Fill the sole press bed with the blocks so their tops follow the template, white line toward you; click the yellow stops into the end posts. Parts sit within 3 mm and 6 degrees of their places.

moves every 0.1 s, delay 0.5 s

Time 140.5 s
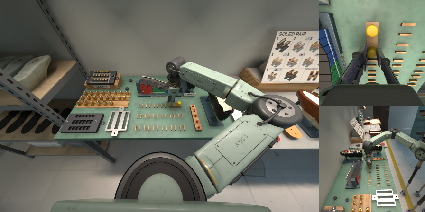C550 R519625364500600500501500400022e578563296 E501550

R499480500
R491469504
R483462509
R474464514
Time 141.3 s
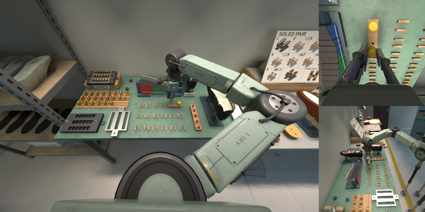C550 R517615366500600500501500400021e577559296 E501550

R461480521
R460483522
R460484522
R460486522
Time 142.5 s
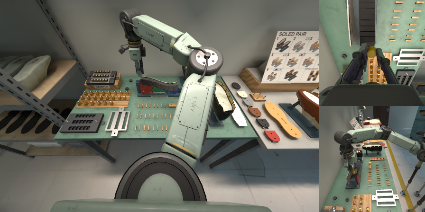C550 R470589390500600499501499400021e534545328 E501550

hold
R500510500
R500519499
R500520500
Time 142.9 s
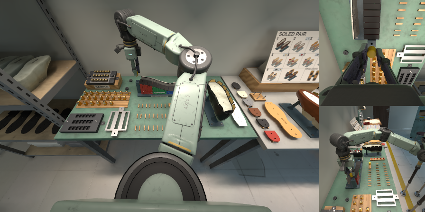C550 R464589394500600500501500400021e527546331 E501550

R500514500
R500510500
R500507500
R500506500
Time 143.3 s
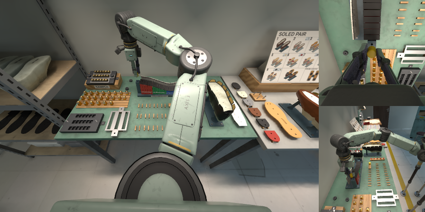C550 R464592394500600500502500400021e527546331 E501550

R500508500
R500511500
R500513500
R500516500
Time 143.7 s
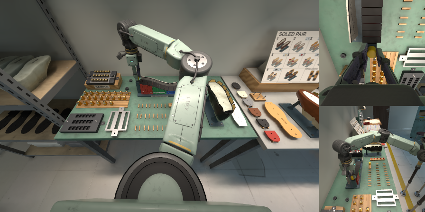C550 R464598394500600500501500400021e529549332 E501550

R500521500
R500522500499500500500
hold
hold
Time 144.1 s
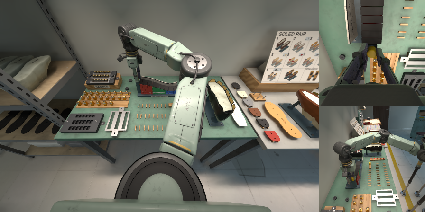C550 R464601394500600501501501400021e529551332 E501550

hold
R500512500
R500504500
R500500500
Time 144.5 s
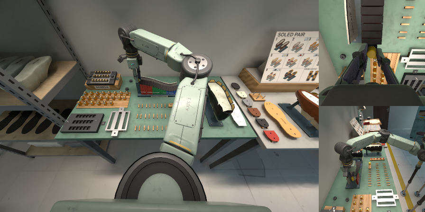C549 R464601394500600502501502400021e530551333 E501550

R500497500
hold
hold
R500498500499500500517
R500499500
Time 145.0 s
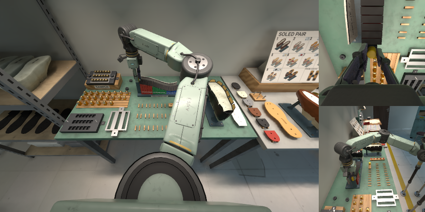C550 R464601394500600501501501400021e530551332 E501550

hold
R500500500
R500491500
R501479499
R506467497
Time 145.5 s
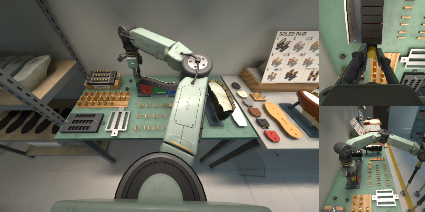C550 R464601394500600501501501400025e530551332 E501550

R513464494500500500504
R527479488
R541497482
R547509480
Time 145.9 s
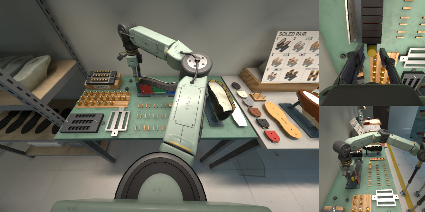C550 R464598394500600500501500400038e529550332 E501550

R547513480
R545516480
R545518480
R545519480
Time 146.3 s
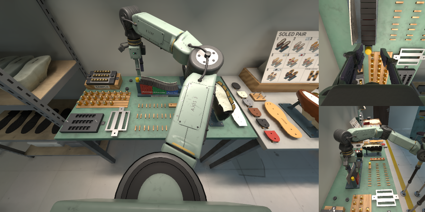C550 R473587390500600500501500400042e533544328 E501550

R544519481
R543521481
R543522481
R542524481
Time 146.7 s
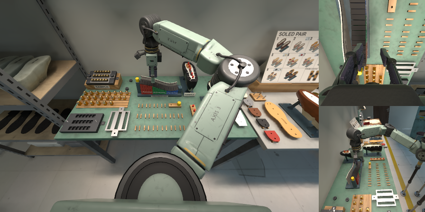C550 R493592381500600501501501400042e553546318 E501550

R540525482
R534526486
R525524489
R515518493
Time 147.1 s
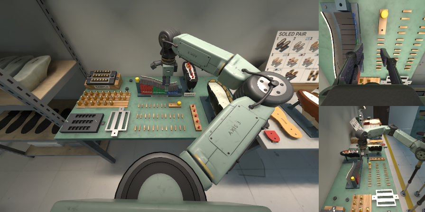C550 R512601373499600501502501400042e568551305 E501550

R508513496
R503506499
hold
hold
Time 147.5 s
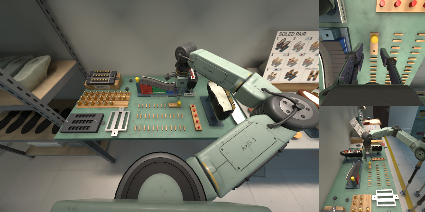C550 R529612366499600500501500400042e579557292 E501550

R499509500
R499518500500500500495
R499519500
R500515501
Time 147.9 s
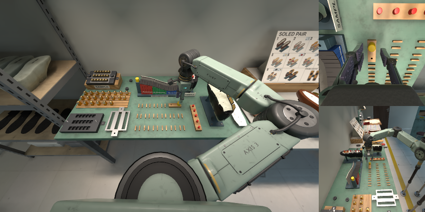C550 R532617364500600500501500400042e581560288 E501550

R500509500
R500504500
R500501500
hold
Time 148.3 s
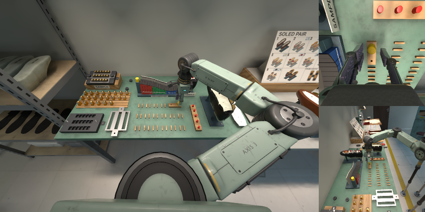C550 R532622364500600500501500400041e581562289 E501550

R500500500500500500475
hold
hold
hold
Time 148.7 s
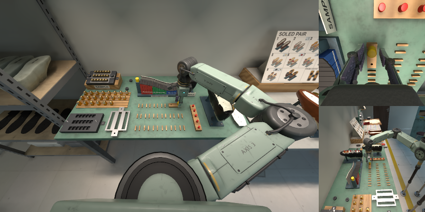C550 R532625364500600500501500400037e582564289 E501550

hold
hold
R500499500
R500491501
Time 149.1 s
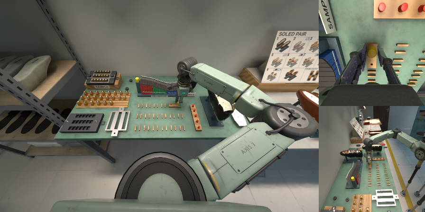C550 R532625364500600500501500400025e582564289 E501550

R501481503
R502473512
R503467522
R504468529
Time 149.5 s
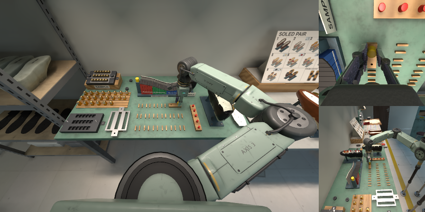C550 R532625364500600500501500400021e582564289 E501550

R504473533
R505476537
R505480538
R505485536
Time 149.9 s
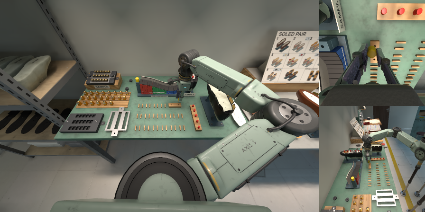C550 R532616368500600500501500400021e580561290 E501550

R504492530
R503499520
R502504511
hold
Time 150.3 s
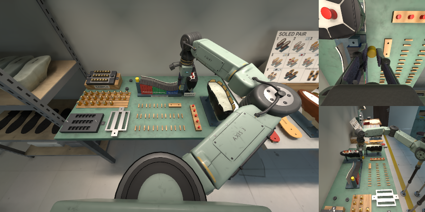C550 R534604383499600499501499400021e573556300 E501550

R500502501
hold
hold
R500509500
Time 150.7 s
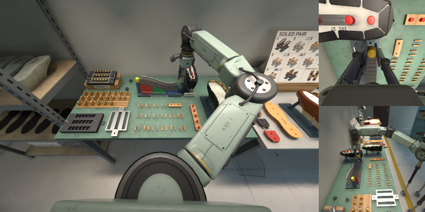C550 R536601394500600500501500400021e565554310 E501550

R500518500
R500519500
R500514500
R500509500
R500507500
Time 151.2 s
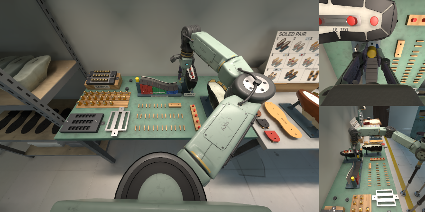C550 R536602395500600500501500400021e565555310 E501550

R500507500
R500509499
R500511500
R500512500
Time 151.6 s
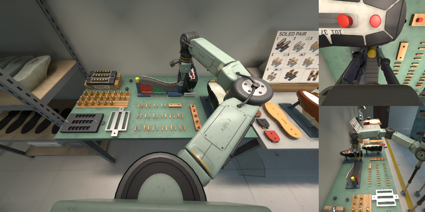C550 R536609395500600500501500400021e566558310 E501550

R500516500
R500521500
R500522500
hold
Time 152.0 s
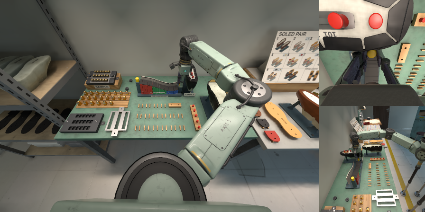C550 R536613394500600500501500400021e567560310 E501550

hold
hold
R500512500
R500504500
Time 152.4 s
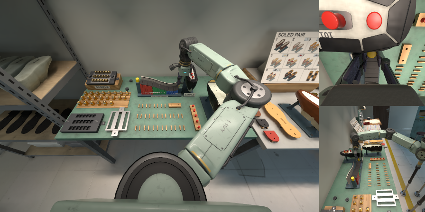C549 R536614395500600502501502400021e567561311 E501550

R500500500
R500497500
hold
hold
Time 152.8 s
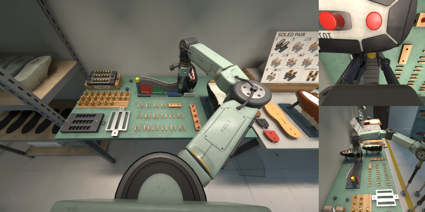C549 R536614395500600501501501400021e567561311 E501550

R500498500500500500517
R500500500
hold
R499499500
R498490499
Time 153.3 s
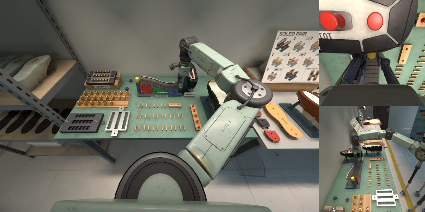C550 R536614394500600501501501400021e567560309 E501550

R497478498500500500540
R491464495500500500540
R485456492499500500539
R480452490
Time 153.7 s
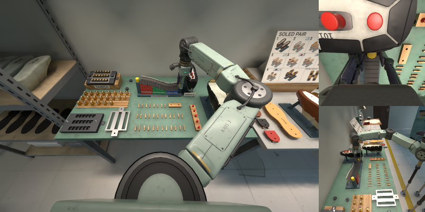C550 R536614395500600501501501400038e567560310 E501550

R477453487
R474456485
R472458485
R473466486
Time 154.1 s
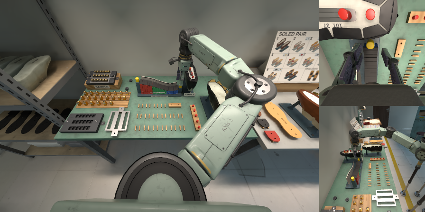C550 R533602393500600501501501400053e566556309 E501550

R476474487
R483487490
R489496494
hold
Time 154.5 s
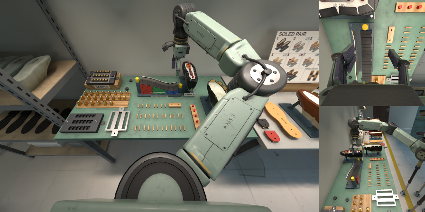C550 R523582387500600500501500400080e562545309 E501550

R499501500
hold
R500500500
hold
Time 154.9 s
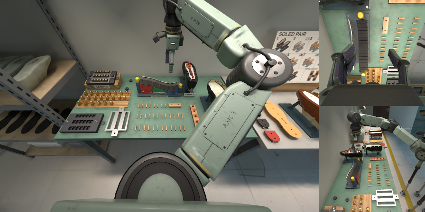C550 R513573382500600500501500400080e559539309 E501550

hold
hold
hold
hold
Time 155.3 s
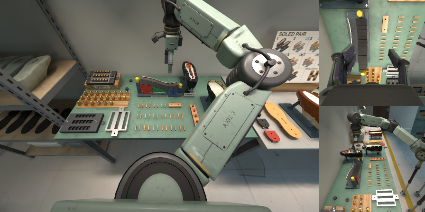C550 R513573382500600500501500400080e559539309 E501550

hold
hold
hold
hold
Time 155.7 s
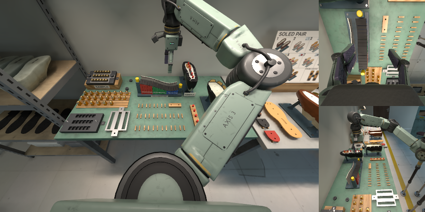C550 R513573382500600500501500400081e558539309 E501550

done
